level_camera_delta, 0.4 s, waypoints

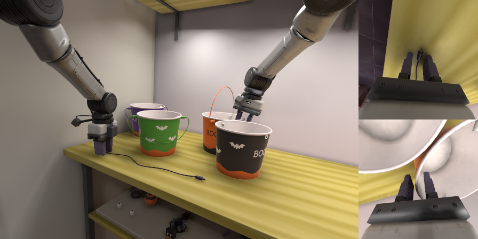R 251 150 704, -17 98 10, -85 -20 49, 26. L -260 263 644, 0 100 0, 28 0 96, 27. Base. Camera 275, 1 21 98, 100 -6 0

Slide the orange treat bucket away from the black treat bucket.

R500500500500500500497 B500500500
